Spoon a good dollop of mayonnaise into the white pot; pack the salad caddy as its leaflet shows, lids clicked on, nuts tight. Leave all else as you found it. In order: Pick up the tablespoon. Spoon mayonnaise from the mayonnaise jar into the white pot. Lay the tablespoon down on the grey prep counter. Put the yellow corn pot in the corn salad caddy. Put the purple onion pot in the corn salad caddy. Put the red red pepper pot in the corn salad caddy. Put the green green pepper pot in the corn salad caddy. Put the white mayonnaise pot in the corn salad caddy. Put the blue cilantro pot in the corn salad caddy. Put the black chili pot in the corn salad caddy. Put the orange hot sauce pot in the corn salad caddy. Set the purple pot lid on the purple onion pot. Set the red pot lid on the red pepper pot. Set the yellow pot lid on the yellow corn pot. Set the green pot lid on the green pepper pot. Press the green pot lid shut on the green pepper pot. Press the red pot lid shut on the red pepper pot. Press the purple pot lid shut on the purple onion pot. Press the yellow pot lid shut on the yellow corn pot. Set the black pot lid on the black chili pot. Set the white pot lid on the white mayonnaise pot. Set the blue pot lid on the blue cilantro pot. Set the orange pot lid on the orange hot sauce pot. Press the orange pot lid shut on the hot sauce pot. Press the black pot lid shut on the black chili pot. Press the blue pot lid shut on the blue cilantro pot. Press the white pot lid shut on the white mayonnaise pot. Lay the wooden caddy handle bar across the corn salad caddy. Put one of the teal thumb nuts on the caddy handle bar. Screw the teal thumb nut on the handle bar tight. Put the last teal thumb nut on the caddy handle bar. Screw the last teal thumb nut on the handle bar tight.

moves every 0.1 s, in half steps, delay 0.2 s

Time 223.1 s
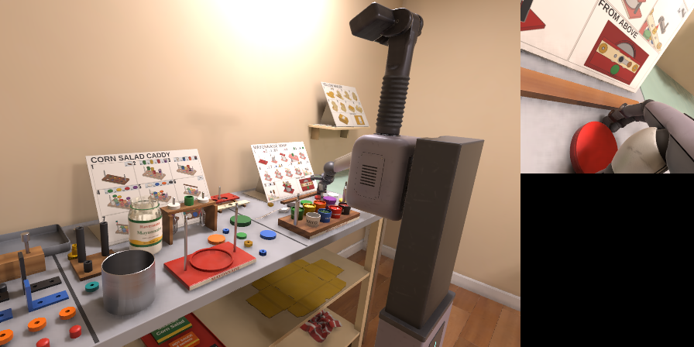C513 R585611620500600500502500600064t513500605i520577605m506577605r492534555e631529550

Ri500495500m500495500
Rt500504500i500495500m500495500
Rt500499500i500495500m500500501
Rt500506500i500498500m500498500
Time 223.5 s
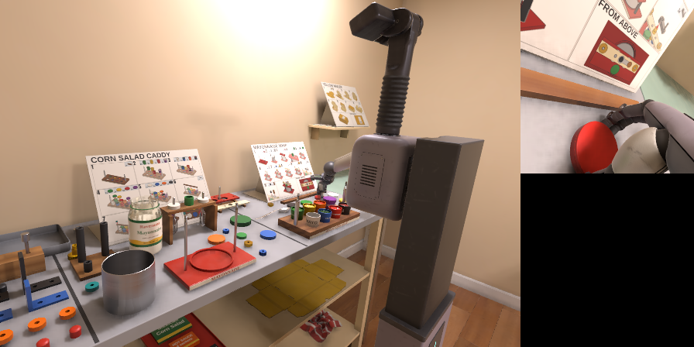C513 R585611620500600500502500600056t513504605i520573605m506572605r492534555e631529550

Rt501517499i499494500m500494499r500500498
Rt501528497i499490500m499489498
Rt502527496i499488499m499488497r500500497
R498486496500498500500t501527496i499485498m500486497
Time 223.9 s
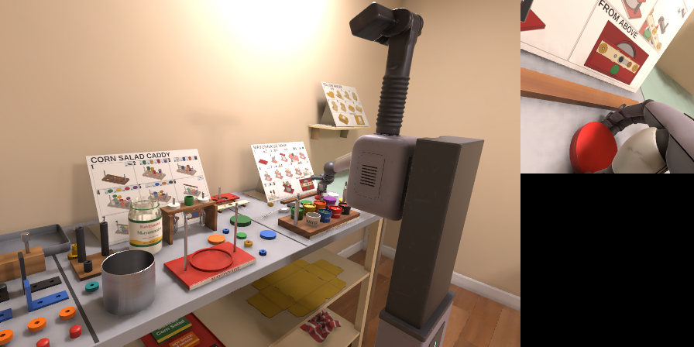C513 R585611620500600500502500600054t513505604i520572605m506572605r492534554e631529550

R496466496500494500500r500500498
R492452494500484500500r500500498
R488454490500470500500r500500498
R484464486500458500500
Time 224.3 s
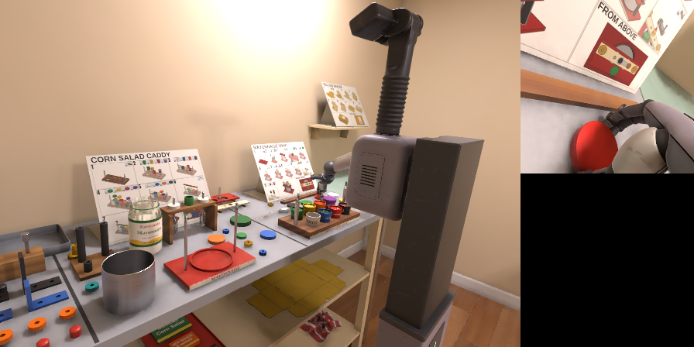C513 R584608620500600500500500600052t513506605i520571605m505571605r492534552e632528549

R480470484500452500500r500500498
R478472484500450500500e524502492
R478472484500448500500
R478472480500448502500t502528496r500501498
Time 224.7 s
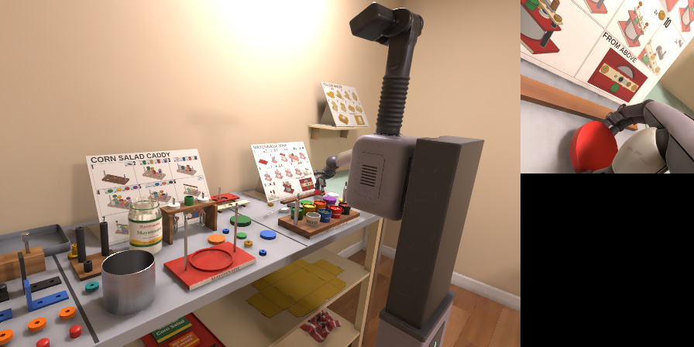C513 R582602618500600500478500598052t512506605i520571605m506571605r492534550e637526547

R480472476500448502500
R482474468500448500500
R484472460502448500500
R488474448502448500500r499501499
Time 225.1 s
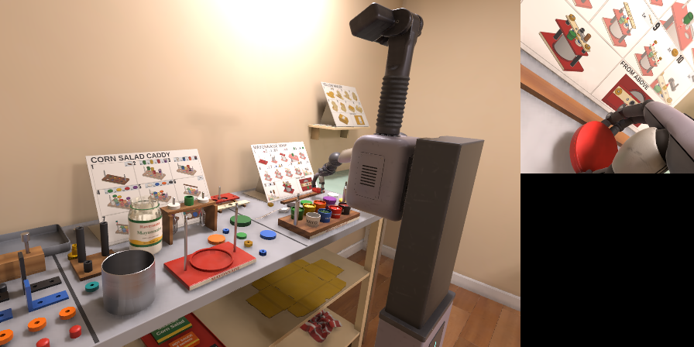C513 R579598615500600500451500587052t512506605i520571605m506571605r492535548e641526546

R492474436500448500500
R496474424500448500500
R498474414500448500500
R500472404500448500500
